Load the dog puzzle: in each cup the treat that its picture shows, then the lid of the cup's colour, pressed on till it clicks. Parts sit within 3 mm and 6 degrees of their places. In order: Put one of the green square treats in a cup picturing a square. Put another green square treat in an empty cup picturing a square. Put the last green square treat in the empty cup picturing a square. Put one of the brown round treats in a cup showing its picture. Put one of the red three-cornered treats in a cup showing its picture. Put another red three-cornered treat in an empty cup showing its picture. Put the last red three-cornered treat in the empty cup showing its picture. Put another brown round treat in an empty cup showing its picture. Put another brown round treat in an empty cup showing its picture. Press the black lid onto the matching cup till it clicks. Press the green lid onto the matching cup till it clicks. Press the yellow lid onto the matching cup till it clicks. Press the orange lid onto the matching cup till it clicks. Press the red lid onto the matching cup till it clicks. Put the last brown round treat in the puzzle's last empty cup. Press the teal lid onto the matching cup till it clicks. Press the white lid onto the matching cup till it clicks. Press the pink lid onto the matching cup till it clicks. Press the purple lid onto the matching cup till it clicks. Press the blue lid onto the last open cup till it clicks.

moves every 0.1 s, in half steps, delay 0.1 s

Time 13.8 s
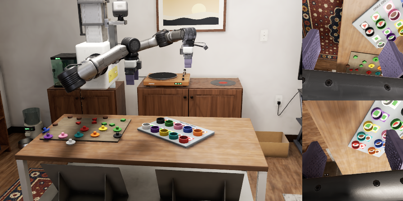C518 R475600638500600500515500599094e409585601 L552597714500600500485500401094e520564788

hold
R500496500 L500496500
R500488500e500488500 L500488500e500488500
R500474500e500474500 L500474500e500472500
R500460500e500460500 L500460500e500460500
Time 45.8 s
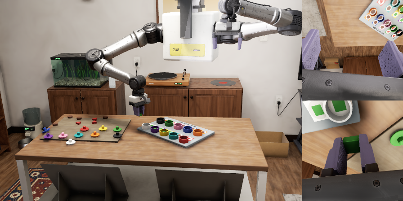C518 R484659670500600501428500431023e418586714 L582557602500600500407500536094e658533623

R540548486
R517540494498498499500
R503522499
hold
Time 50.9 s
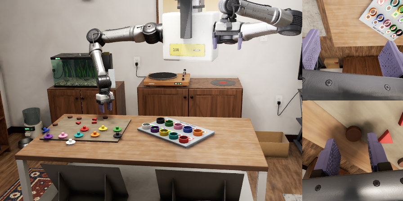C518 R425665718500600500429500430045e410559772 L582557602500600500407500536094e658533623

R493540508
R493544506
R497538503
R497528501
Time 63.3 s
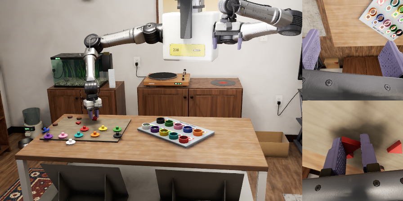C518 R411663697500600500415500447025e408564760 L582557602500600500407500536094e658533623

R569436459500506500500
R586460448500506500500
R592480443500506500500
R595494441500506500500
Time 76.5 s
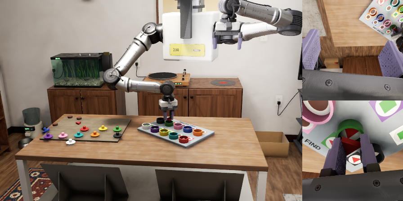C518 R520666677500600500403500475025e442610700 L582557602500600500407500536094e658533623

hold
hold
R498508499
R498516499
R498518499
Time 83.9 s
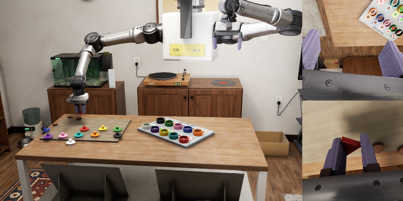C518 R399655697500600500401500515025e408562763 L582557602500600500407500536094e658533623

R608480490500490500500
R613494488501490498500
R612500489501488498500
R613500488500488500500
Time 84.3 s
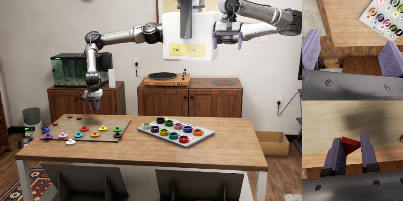C518 R422653694500600500400500507025e408563763 L582557602500600500407500536094e658533623

R612500489500488500500
R612500489501490498500e497522464
R612500489501490498500e498528456
R611500487500488500500e502538447
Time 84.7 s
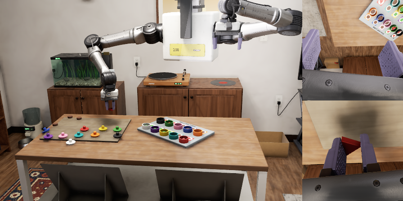C518 R445653692500600500400500499025e408568756 L582557602500600500407500536094e658533623

R612502489500488500500e504544441
R612500489501488498500
R610500489501488498500
R611500487500490500500
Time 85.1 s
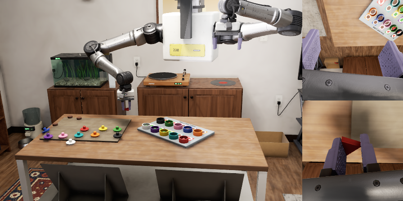C518 R465653690500600500400500491025e410578742 L582557602500600500407500536094e658533623

R613500488500490500500
R613500488500488500500e539562410
R611500487501488498500e546560408
R610500495499488497500e556562415
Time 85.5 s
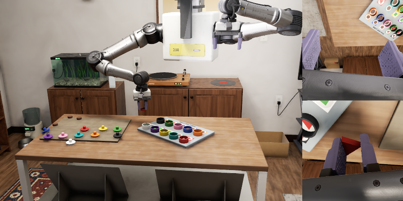C518 R489653687500600500401500483025e418591724 L582557602500600500407500536094e658533623

R605508508500490500500e560566427
R580532515500490500500e556560453
R554558511500490500500e543550479
R525560508e525532497
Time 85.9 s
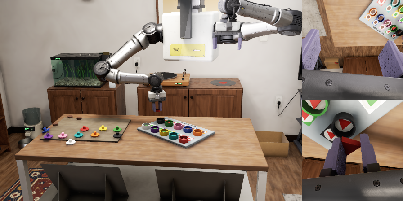C518 R506659689500600500403500476025e429604713 L582557602500600500407500536094e658533623

R509544504500496500500
R500524500
hold
R500500500
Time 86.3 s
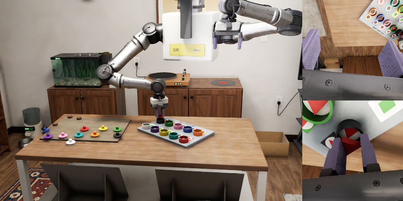C518 R507665689500600500403500474025e431606714 L582557602500600500407500536094e658533623

hold
R500500500
R500508500
R499516502
R501520503
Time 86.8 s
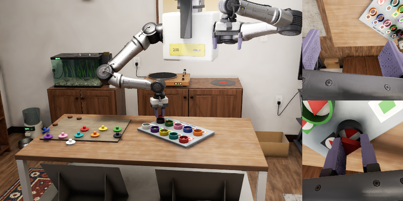C518 R507666689500600500403500474025e431607714 L582557602500600500407500536094e658533623

R500516500
R501510498
hold
hold
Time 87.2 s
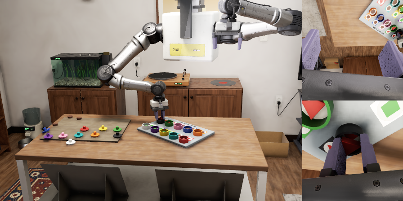C518 R508669689500600500403500474025e431608714 L582557602500600500407500536094e658533623

hold
R500498500500500500512
hold
hold
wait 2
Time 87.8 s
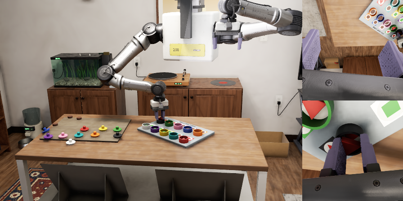C518 R508669689500600500403500474037e431608714 L582557602500600500407500536094e658533623

hold
hold
hold
R498482499
R496458500500500500507
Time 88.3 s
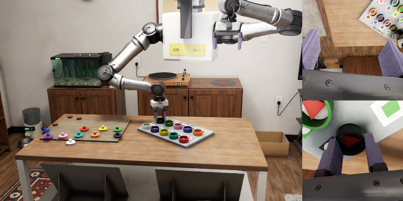C518 R507667689500600500403500474037e431607714 L582557602500600500407500536094e658533623

R486434497
R473424493
R439442486e451440521
R408472487e437428548
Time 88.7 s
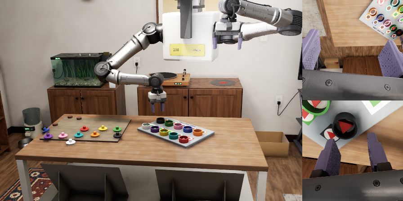C518 R501654688500600500403500474044e425599715 L582557602500600500407500536094e658533623

R390492499e438428574
R389500513e443434591
R390502527e451432599
R394500533e461434601
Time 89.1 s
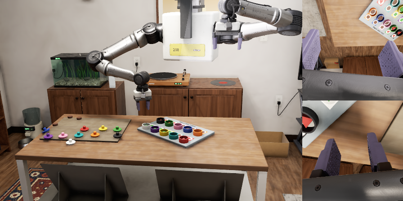C518 R478654690500600500403500474044e413584733 L582557602500600500407500536094e658533623

R393500534e472432596
R394502533
R392500532
R391500529
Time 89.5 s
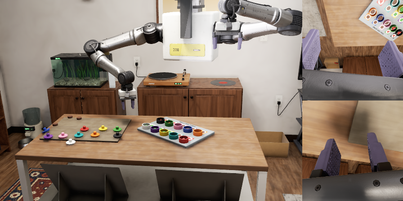C518 R456654697500600500403500474044e408571752 L582557602500600500407500536094e658533623

R389500528
R391500529
R391500529
R391500529
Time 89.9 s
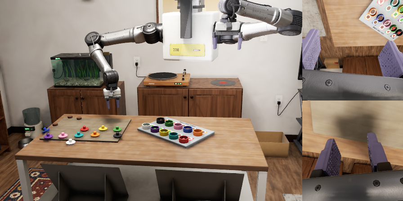C518 R430654704500600500403500474044e409561766 L582557602500600500407500536094e658533623

R391500529
R393502530
R394502528
R392502527
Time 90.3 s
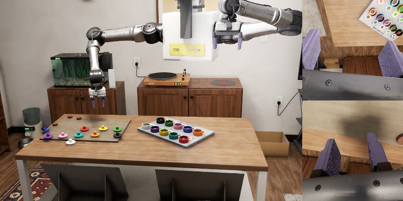C518 R408654710500600500403500474044e410556773 L582557602500600500407500536094e658533623

R391506529
R395514529
R408530525
R425542519
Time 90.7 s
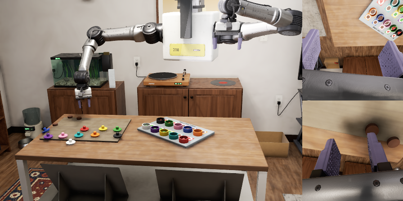C518 R389657715500600500403500475044e410556772 L582557602500600500407500536094e658533623

R454546512
R481540505
R496522500
R500508500
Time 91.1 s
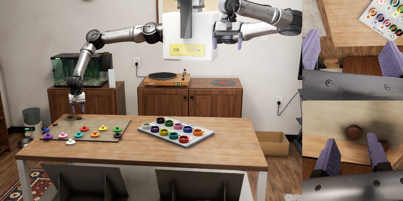C518 R383665717500600500403500474044e409561768 L582557602500600500407500536094e658533623

hold
hold
R500512506
R497526512
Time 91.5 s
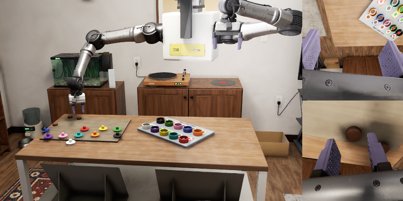C518 R383665717500600500403500474044e409561768 L582557602500600500407500536094e658533623

R499538513
R499542508
R500538504e497518480
R499526502e497510481
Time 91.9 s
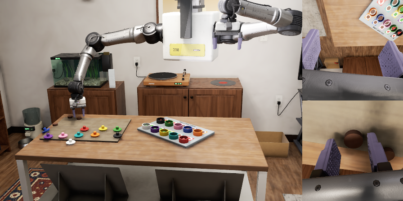C518 R383674719500600500403500474044e409565765 L582557602500600500407500536094e658533623

R499512497
hold
hold
hold
R500500500498500499481
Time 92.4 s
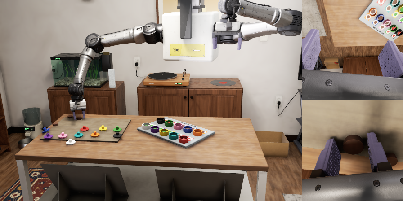C518 R382675719500600500403500474044e409565763 L582557602500600500407500536094e658533623

hold
R498500499500500500500
hold
R500500500
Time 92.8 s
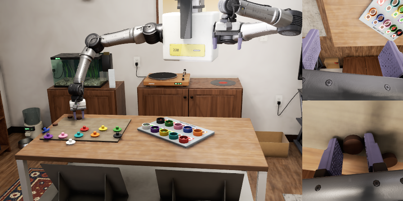C518 R382675719500600500403500474030e409566763 L582557602500600500407500536094e658533623

hold
hold
hold
R503480499
R505458498
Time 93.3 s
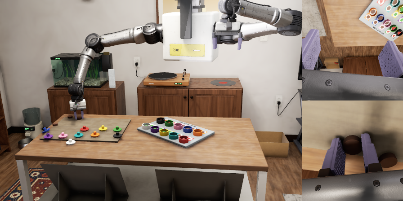C518 R383674719500600500403500474029e409565764 L582557602500600500407500536094e658533623

R512434496
R528422490
R551422480
R573436474
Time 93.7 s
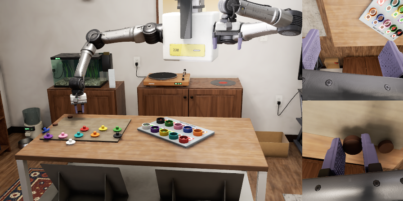C518 R387661718500600500403500474029e410557772 L582557602500600500407500536094e658533623

R593460469
R603480464
R606494463
R606498463
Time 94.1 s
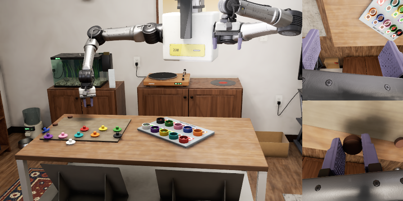C518 R406653711500600500403500474029e411556773 L582557602500600500407500536094e658533623

R606500463
R606500461
R604500462
R603500464
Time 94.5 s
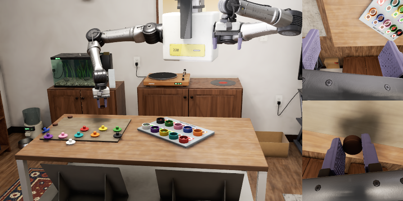C518 R428653703500600500403500474029e409561766 L582557602500600500407500536094e658533623

R606500463e494538435
R604500462
R605500460
R606502463
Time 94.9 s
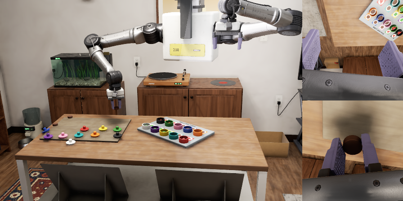C518 R449653695500600500403500474029e408570752 L582557602500600500407500536094e658533623

R606500463
R603500464
R606500463e527556401
R606500463
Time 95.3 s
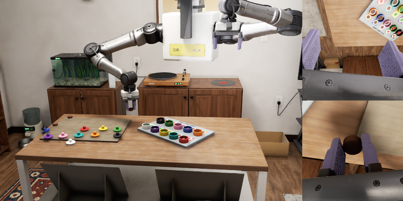C518 R471653687500600500403500474029e412582733 L582557602500600500407500536094e658533623

R604498462
R605500465
R606500463
R605500460e570548403
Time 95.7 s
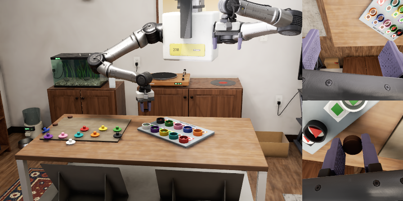C518 R496653678500600500403500474029e423595713 L582557602500600500407500536094e658533623

R604500462e575542405
R604502462e583540413
R603508464e587540423
R600518465
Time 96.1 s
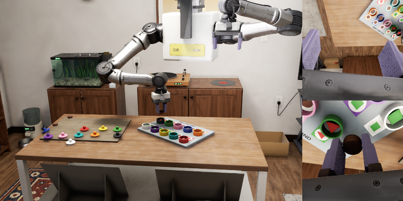C518 R518654670500600500403500474029e440603695 L582557602500600500407500536094e658533623

R586536470
R567550478
R538550487
R517540494
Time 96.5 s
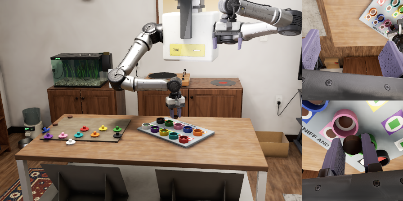C518 R532661666500600500403500474029e454610688 L582557602500600500407500536094e658533623

R503522499
hold
hold
hold
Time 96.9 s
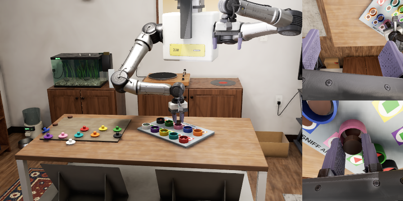C518 R533665665500600500403500474029e455611689 L582557602500600500407500536094e658533623

R500508500
R500516500
R499520502
R500518500
